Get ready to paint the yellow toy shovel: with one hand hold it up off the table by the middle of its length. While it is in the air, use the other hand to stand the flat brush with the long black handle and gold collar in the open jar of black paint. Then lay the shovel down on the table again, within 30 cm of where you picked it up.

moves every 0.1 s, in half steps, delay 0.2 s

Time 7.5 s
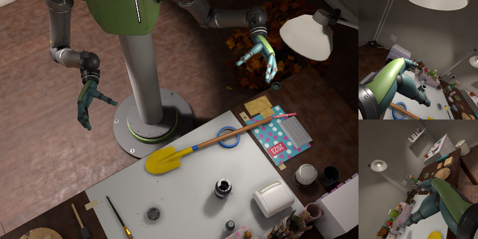C563 R428766393568512428427504431096t515488623i521606624m504606625r487607622l472604602e364807495 L560757429442525422421507561096t515512623i521394624m504394625r487393622l472396602e527801533

hold
Rm500498500
Ri498500500m500481499r500489501l500498501
Ri496500500m500456485r500458494l502476507
Ri495500500m502445462r502437467l506446496
Rm502459456r503450448l507439468
Ri498500500m502483469r502477457l505462455
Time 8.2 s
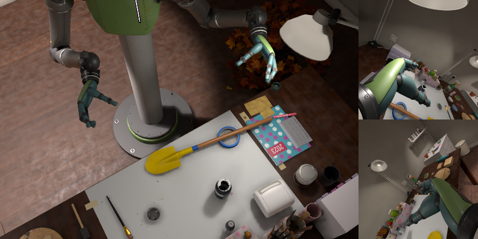C563 R428766393568512428427504431080t515488623i517606624m504561609r488562613l474576609e364807495 L560757429442525422421507561096t515512623i521394624m504394625r487393622l472396602e527801533

Rl501489465
Rm500499494l500500486
Rm500500496r500500498l500502495 Lr500501500
Rr500500498l500501497 L494512486503498500500t500494501i500506501m500506500r500506500l500504502
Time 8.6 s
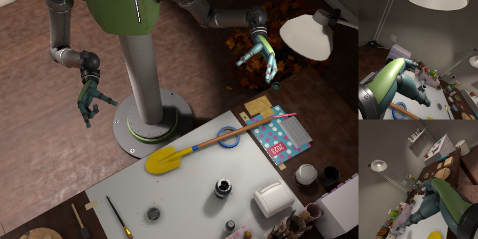C563 R428766393568512428427504431072t515488623i515605624m506544577r490539570l478538563e364807495 L560757429442525422421507561096t515512623i521394624m504394625r487393622l472396602e527801533

Rr500500498 L485530464507492498500t500489501i500511501m500512500r500512500l500509504
Rr500500498 L477548440511488497500t500488501i500512501m500512500r500512500
Rl501500499 L471562423513484495500t500494500m500506500r500506500l500504502e487516468
L467570416515482495500t500490501i500504501r500505500l501505502e494512469
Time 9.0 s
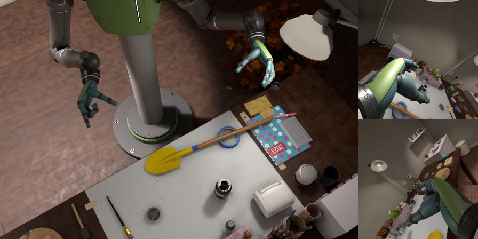C563 R428766393568512428427504431072t515488623i515605624m506544575r490539568l478539560e364807495 L557762422446529421418505557082t515502624i521405626m504404625r487404622l472403606e526803530

Rr500501499 L466570414517482494500t500498500i500501500m500503500r500503500l501504502e501512465
L467568416517482494500t500494500i500501500m500502500r500504500e499514455
Rr500501499 L466570414515482495500t501484500i500508500m500505500r500502500e492518442
L466570414515482495500t500500499i500502500m500503500e487518435
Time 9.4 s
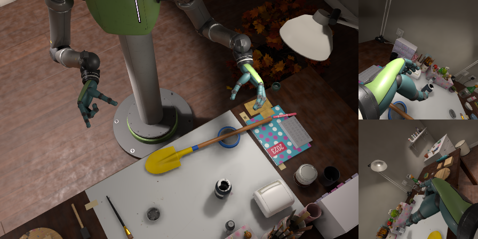C563 R428766393568512428427504431072t515488623i515605624m506544575r490540567l479539560e364807495 L551778403458540419412502547072t515495625i521409626m504408625r488409622l473408608e525806522

L468570414517482494500t500493500i500504500m500504500e489516431
L468570414517482494500t499509499i500497499m500501500e490512427
L468568417515482495500m500499500e487510424
L471572417515482495500t500507500m500499500e486506423
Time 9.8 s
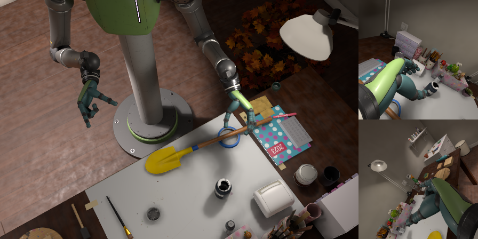C563 R428766393568512428427504431072t515488623i515605624m506544575r490540566l479539560e364807495 L544793384469550419406500535061t515489625i521413626m504412625r488410622l473408608e522809508

L474572420515482495500t500503500e491502425
L479566430514484494500e486500431
L485558441513488495500e493496441
L488548455511490497500e499494452
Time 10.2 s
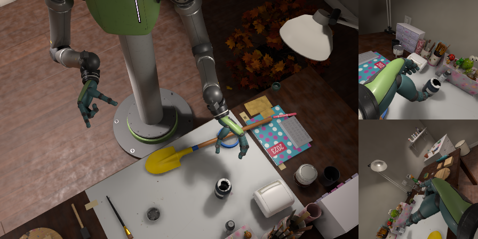C563 R428766393568512428427504431072t515488623i515605624m506544575r490540566l479539560e364807495 L538808367481559422403500523070t515496624i521410625m504411625r488410622l473408608e519810492

L495538468508492497500e494496463
L495526479504494498500e488498478
L498512490e493500490
hold
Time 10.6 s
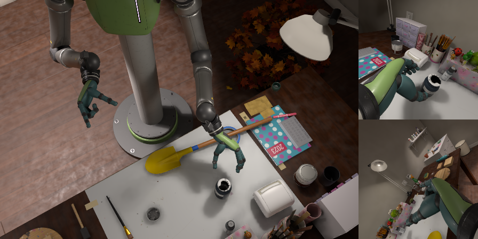C563 R428766393568512428427504431072t515488623i515605624m506544575r490540566l479539560e364807495 L536817359487564425401500517070t515496624i521410625m504411625r488410622l473408608e518809483

hold
L500500497
L497510480
L493518461
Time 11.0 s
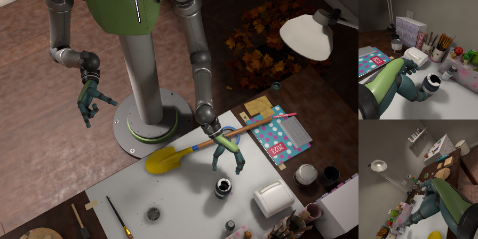C563 R428766393568512428427504431072t515488623i515605624m506544575r490540566l479539560e364807495 L536817359487564424401500517070t515496624i521410625m504411625r488410622l473408608e518809483

L492522451e503488459
L493522452t500497500i500504500m500503500r500503500l500505501e508486457
L496518460i500502500m500501500r500505500
L494514469t500492500i500505500m500502500
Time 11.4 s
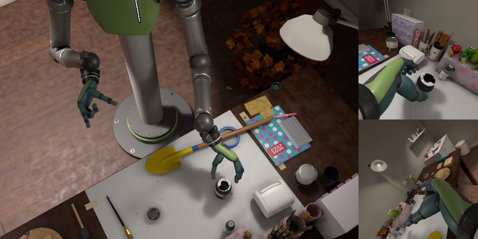C563 R428766393568512428427504431072t515488623i515605624m506544575r490540566l479539560e364807495 L535822349487564425401500517069t515495624i521411625m504411625r488411622l473409609e517807475

L495508485t500499500i500501500
Lt500494500i500505500m500503500
Lt500501500i500501500
Lt500498500i500503500r500503500l500503500
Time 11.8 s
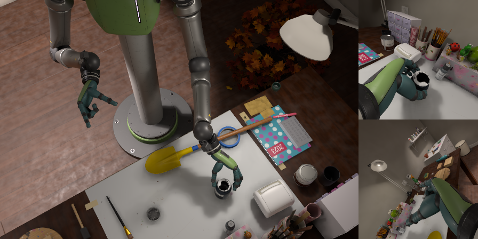C563 R428766393568512428427504431072t515488623i515605624m506544575r490540566l479539560e364807495 L534823345487564424401500517060t515490624i521416625m504414625r488415622l473413609e516806471

Lt500501500i500505500m500505500r500505500l500505500
Lm500505500r500505500l500505500
Li500505500m500505500r500505500l500505500
Li500505500m500505500r500505500l500505500
Li500505500m500501500r500505500l500505500
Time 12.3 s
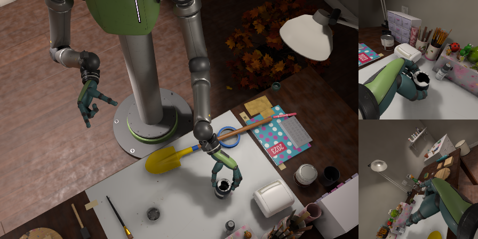C563 R428766393568512428427504431072t515488623i515605624m506544575r490540566l479539560e364807495 L534823345487564424401500517055t515491624i521422625m504419625r488421622l473419609e516806471

Li500505500r500505500l500505500
L499500499t500499500i500504500m500499500r500505500l500505500
Lt500496500i500501500m500501500r500503500l500502500
Lt500489499i500503499m500503499r500501500
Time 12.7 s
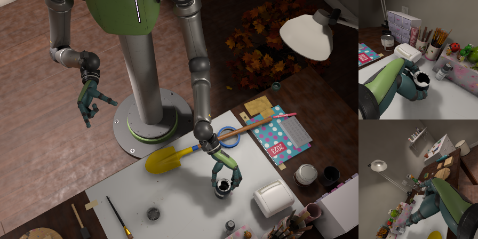C563 R428766393568512428427504431072t515488623i515605624m506544575r490540566l479539560e364807495 L534823345487564424401500517053t515491624i521427625m504420626r488426622l473426609e516806471

Lt501483499i500505499m500505499r500502500
Lt501483499i500507499
Lt500482498i500509499m500506499r500503499l500501500
Lm500507499r500504499l500502500
Li499510498
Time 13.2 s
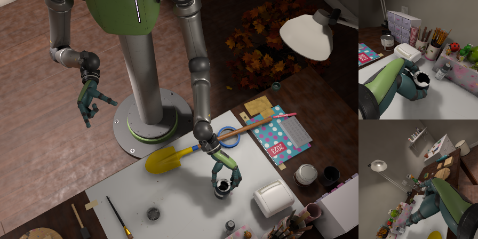C563 R428766393568512428427504431072t515488623i515605624m506544575r490540566l479539560e364807495 L534823345487564425401500517049t516488625i521427625m504421625r487426622l473426609e516806471

Li499509498l500502500
hold
L500500500
L497490500
L492478500
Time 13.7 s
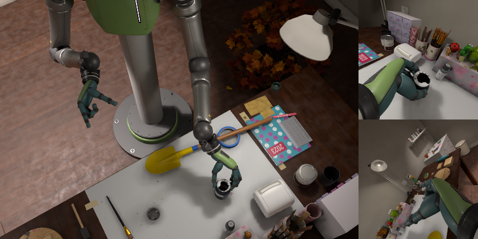C563 R428766393568512428427504431072t515488623i515605624m506544575r490540566l479539560e364807495 L534823345487564424401500517048t516488625i521428625m504422625r487428622l473429609e516806471

L474472498e506496494
L457476495e510494490
L449486495e496498490
L443494496e491498489
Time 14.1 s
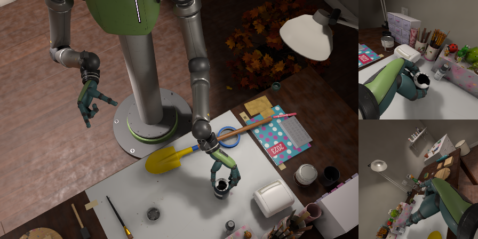C563 R428766393568512428427504431072t515488623i515605624m506544575r490540566l479539560e364807495 L530819345487564425401500517046t515487624i521429625m504422625r487428622l473429609e517805470

L440498496e495496487
L443498496e501494484
L442498494e500492483
L442500494e488494483
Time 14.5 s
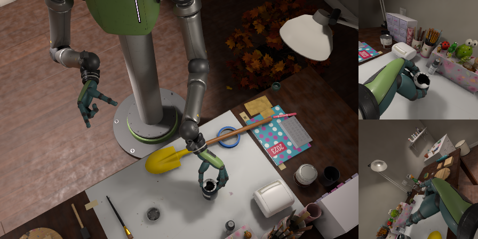C563 R428766393568512428427504431072t515488623i515605624m506544575r490540566l479539560e364807495 L518818344487564425401500517046t515487624i521429625m504422625r487428622l473429609e516804467

L443500496e488496483
L443498496e494492480
L452500495e502490480
L460506498e504490482
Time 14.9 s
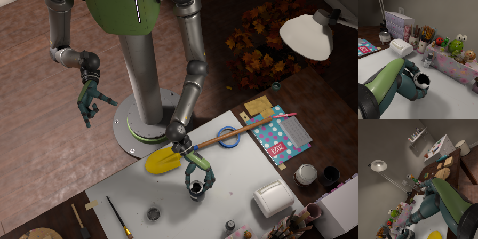C563 R428766393568512428427504431072t515488623i515605624m506544575r490540566l479539560e364807495 L505818343487564424401500517046t515487624i521429625m504422625r487428622l473429609e514803463

L473514499e501494490
L484520499
L490520499
L494516500t500488499i500505499m500505499
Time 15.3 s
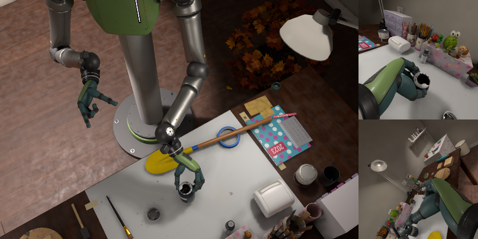C563 R428766393568512428427504431072t515488623i515605624m506544575r490540566l479539560e364807495 L498821342487564425401500517046t515487624i521429625m504422625r487428622l473429609e514802461

Lt500496500i500502500m500502500r500501500
L499510501t499501500i500499500m500499500r500499500l500499500
Lt499501500m500499500r500498500l500498500
Lt498502500i500499500m500498500r500498500l500497500
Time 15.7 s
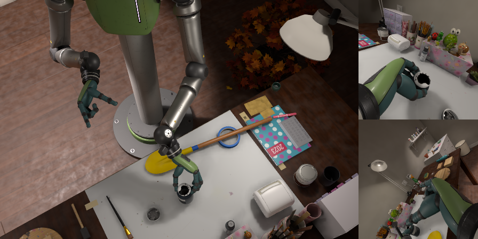C563 R428766393569512428427504431072t515488623i515605624m506544575r490540566l479539560e364807495 L497822342487564424401500517048t516488624i521428625m504422626r487428622l473429609e513802461

Lt499503500i500499500m500498500r500497500l500497500
Lt499505500i499494500m500495500r500493500l500493500
Lt499509500i499484500m500491500r500486500l500484500
L500500500t500506500i500484500m500494500l501487500
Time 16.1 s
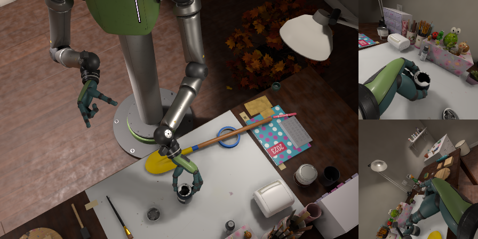C563 R428766393568512428427504431072t515488623i515605624m506544575r490540566l479539560e364807495 L497823342487564424401500517054t515490624i521425625m504419626r487425621l473426609e513802461

Lt500501500i500492500
Ll500497499
Li500502500
hold
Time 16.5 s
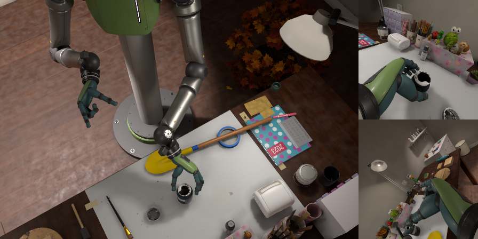C563 R428766393568512428427504431072t515488623i515605624m506544575r490540566l479539560e364807495 L497823342487564425401500517070t515496625i521410626m504412626r487412622l473411609e513802461

hold
L503488525
L510478554
L519472579499506499500e548518565
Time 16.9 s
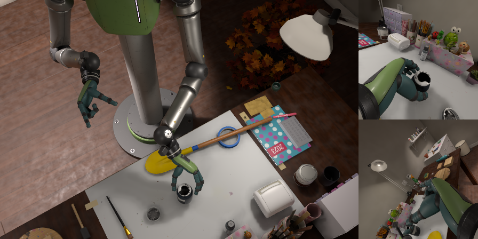C563 R428766393568512428427504431072t515488623i515605624m506544575r490540566l479539560e364807495 L497823343487564425401500517068t515495625i521412626m504412626r487412621l472409609e513803463

L526472591497512494500e568514582
L536480598496524490500e594502598
L546490597493534487500t500498500i500502500m500503500r501503500l500504501e617484609
L552494596490540485500t500492500i500508500m500509500r501509500l500510501e634458614
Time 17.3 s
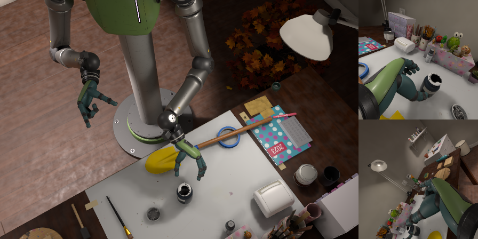C563 R428766393569512428427504431072t515488623i515605624m506544575r490540566l479539560e364807495 L501817360484564425403503523068t515495625i521412626m504412626r487412621l472409609e527805480

L552494596488544483500t500489500i500511500m500512500r500512500l500512500
L553494595490544485500t500490500i500510500m500505500r500505500l500504500
L552494594490544485500t500497500i500505500m500504500r500504500l500503500e614396601
L550494592490542485500t500497500i500502500l500501500e595388594
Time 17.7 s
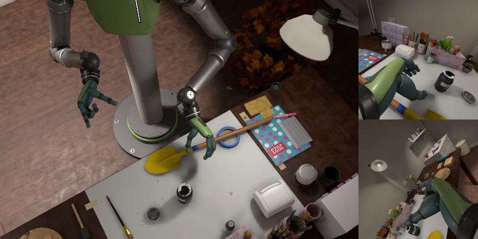C563 R428766393569512428427504431072t515488623i515605624m506544575r490540566l479539560e364807495 L512816381469561427415516550051t515487625i521421626m504422626r488421622l473421609e555792504

L547498590490544485500i500502500m500503500e566396596
L538512576490546485500t500492499i500505499m500503499e523436591
L528528552490544485500t500499500i500501500m500501500e476492583
L515548519491538486500i500499500m500499500e438550557
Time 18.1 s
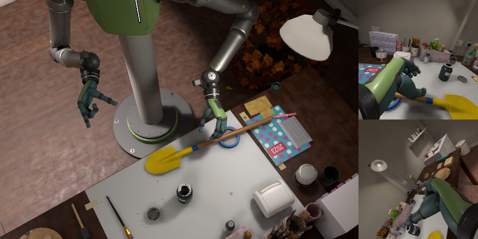C563 R428766393569512428427504431072t515488623i515605624m506544575r490540566l479539560e364807495 L522815401454560435438530572043t515483625i521425626m504424626r488423622l473422609e570772524

L501560493494530489500
L491554480496524493500
L491540483497518494500
L494522492498510496500
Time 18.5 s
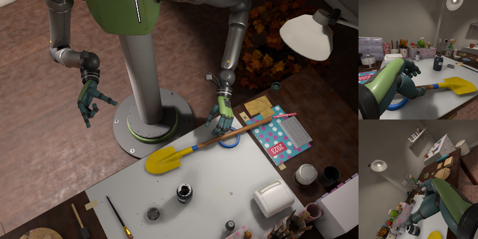C563 R428766393568512428427504431072t515488623i515605624m506544575r490540566l479539560e364807495 L524826404444561444462540583042t515482625i521425625m504424626r488423622l472422609e554786531

L498508496
hold
hold
L494516489
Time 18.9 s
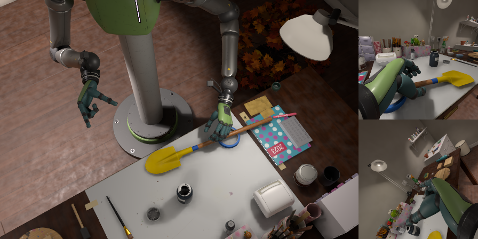C563 R428766393568512428427504431072t515488623i515605624m506544575r490540566l479539560e364807495 L523830402442562447468542585043t515482625i521425625m504424626r488423622l472422609e550790530

L488534478
L487540471500498500500
L487538473t500497500i500503500m500503500r500503500l500502500
L490532479i500501500m500501500r500505500l500505500
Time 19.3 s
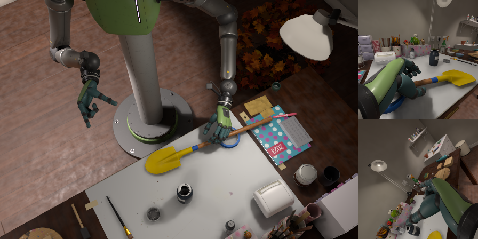C563 R428766393568512428427504431072t515488623i515605624m506544575r490540566l479539560e364807495 L521834399442562447468542585043t515482625i521425625m504424626r488423622l472422609e545795525

L493524482t501492499i500503500m500502500
L496514490t500499500i501500500
Lt500496499i500503499m500503499
Lt499492498i500506499m500504499
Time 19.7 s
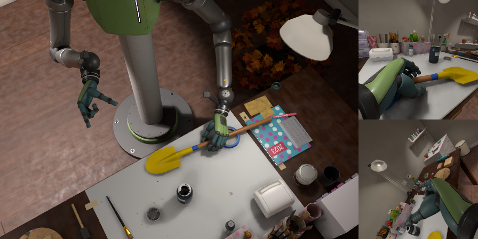C563 R428766393568512428427504431072t515488623i515605624m506544575r490540566l479539560e364807495 L519840394442562447467542585035t516476624i521427625m504426626r488428622l472426609e541799521

Lr500505500l500505500
Lt500491498i500506499m500503499
Lt500493499i500505500m500504500r500505500l500505500
Lt499506502i500498501m500501501r500502500l500502500
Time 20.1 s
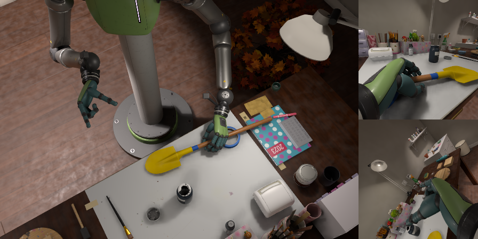C563 R428766393568512428427504431072t515488623i515605624m506544575r490540566l479539560e364807495 L519841394442562447467542585022t516468622i521433624m504430625r488431622l472429609e541799521

Lt499510502i500498501m500503501r500505500l500505500
Lt499509502i500497501m500504501r500505500l500505500
Lm500505500r500505500l500506500
Lm500505500r500505500l500506500
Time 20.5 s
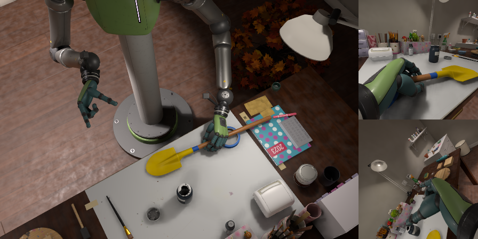C563 R428766393568512428427504431072t515488623i515605624m506544575r490540566l479539560e364807495 L519840394442562447467542585024t515472624i521433625m504433625r488436622l472434609e541799521

Lm500506500r500506500l500506500
Lm500505500r500506500l500507500
Lm500506500r500507499l499507499
Lm500506500r500508499l499507499
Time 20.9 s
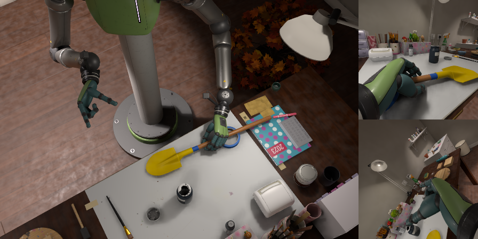C563 R428766393568512428427504431072t515488623i515605624m506544575r490540566l479539560e364807495 L519840394443562447468543584024t515474624i521432626m504440626r488440623l473440610e541799521

Lm500506500r500508499
Lt500498500i500502500m500503500r500504499l499502500
Lt501492499i500505499m500501499r500502498l499498500
Lt501486497i500508498m500502498
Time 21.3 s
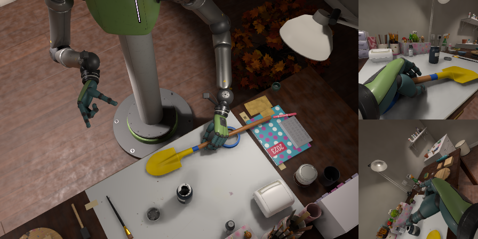C563 R428766393568512428427504431072t515488623i515605624m506544575r490540566l479539560e364807495 L519839394443562446468543584021t515475624i521432626m504447626r487443624l474446609e541799521

Lt501484496i500509498m501503498r500504498l499499500
hold
Lm500504499r500506499l499501500
Li500506498l499502500
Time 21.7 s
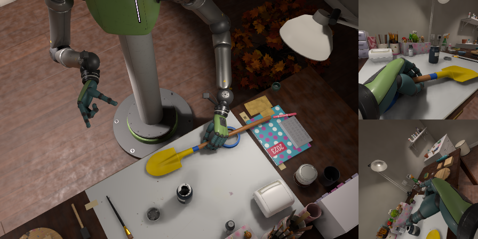C563 R428766393568512428427504431072t515488623i515605624m506544575r490540566l479539560e364807495 L519840394443562446468543584009t516466623i521437625m504448625r487442623l474444609e541799521

Lt501490497i499507498m500505498r501507498
Ll499502500
hold
R500504497501500501500t500503501i500498501 L500506503
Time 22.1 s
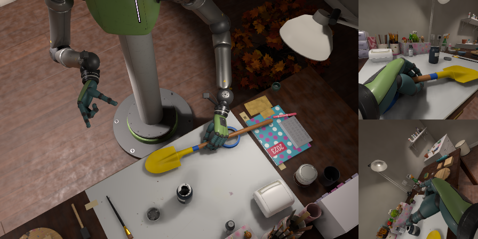C563 R428766393568512428427504431072t515488623i515605624m506544575r490540566l479539560e364807495 L519839394443562446468543584008t515466623i521438625m504449625r487443623l474445609e541799521

R500522480506502506500t500508501i500492501 L499492501
R499542458512504511500t500511501i500488501 L499472501
R497562439517504517500t500511500i500489500e502492458 L501448499t501491498i500506499m500503499r500501500
R496574429523504519500t500510497i500493498e502488449 L501436499t501493498i500505499m500502499
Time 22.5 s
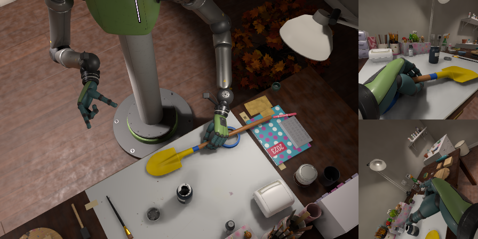C563 R428769390567516428427503432063t515493624i515599626m506544575r490540566l479539560e365807492 L519838394443562447468542585008t515466623i520438625m504449625r488448621l473446609e545797522

R496580424524506521500t500511491i500492490e510486446 L500436497t501492498m500503499
R498580424523506522500t500513483i500488482e517486444 L499442499t501490497i500507498
R497580422523506522500t501510486i501489485e521484443 L500452500t501489497
R497580422524508521500t501510491i501490492e523480439 L500464500
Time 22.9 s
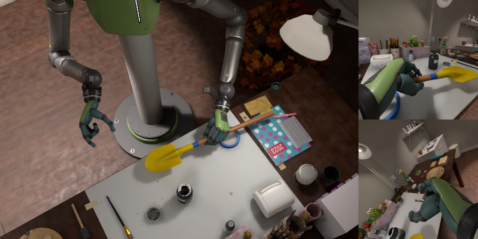C563 R427786375561537430424503435041t516509619i516584620m506544575r490540566l479539560e366804481 L519826394442562447467542585008t515466623i521438625m504449625r488448621l473446609e564782518

R500582422525508521500t501511497i501490498e510468426 L499480499t501488497i500509498m501505498r500502500l500501500
R498580424523506522500t501511499i501489500e513464426
R496580424523506522500t501509499i501495499e531468433
R498584426524506521500t500503500i500499500e548468438
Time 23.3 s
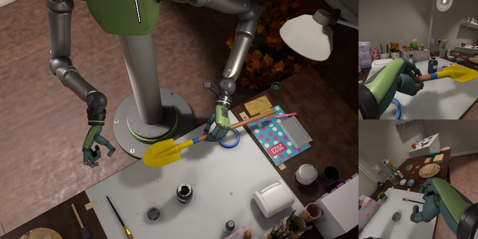C563 R426804358550558435420502440020t517522607i517570608m506544575r490540566l479539560e370798466 L519819394442562447467542585007t515466624i521438625m504449625r488449622l473447609e570776515

R500586431523506519500t500498499i501496498m500500499r500500499l500500499e555466439
R500584439520506519500t499495500i500498500l500499500e558464445
R500574450519506518500t500502500i500498500
R502568460519504515500m500500501e553456451
